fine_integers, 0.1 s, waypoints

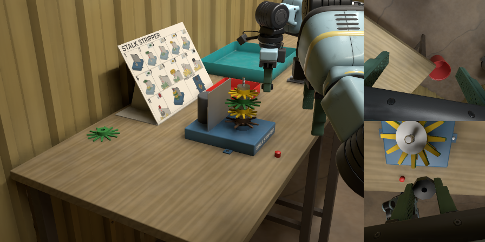R 483 -375 188, 0 -1 -100, -14 -99 1, 32. L 428 57 287, 0 0 -100, 0 100 0, 110. Base. Camera 581 825 629, 12 -90 -42, -99 -12 -2
48266,-37548,18759,31290,-2128,-69,3239,42819,5661,28677,2,-31415,11,11000,0,0,0

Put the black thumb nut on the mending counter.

45788,-37173,14133,30958,-5448,-65,142,42841,5670,28673,4,-31416,2,11000,22,-34,-2
